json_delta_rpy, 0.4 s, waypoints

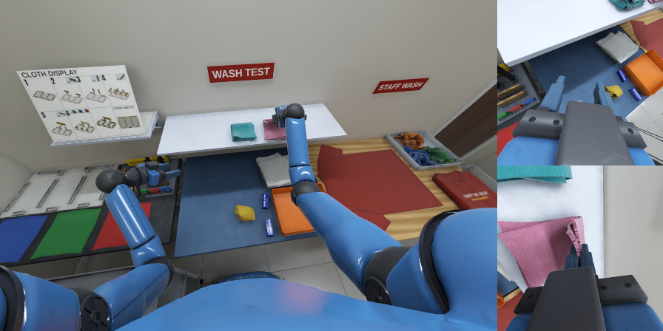R 811 -228 1227, 74 7 -67, 66 7 74, 8. L 565 278 1185, 61 -48 -62, -62 -79 0, 58. Base. Head -6 52. Camera 105 -8 1761, 61 -7 -79, -11 -99 0

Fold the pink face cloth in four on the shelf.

{"right": {"position": {"x": -21.5, "y": 0.2, "z": -6.2}, "rotation": {"roll": 0.3, "pitch": -2.2, "yaw": 0.0}, "grip": 0.00}, "left": {"position": {"x": 0.0, "y": 0.1, "z": 0.0}}, "base": {"forward": 0.0, "left": 0.2, "turn_left": 0.0}, "head": {"pan": 0.1, "tilt": 0.1}}
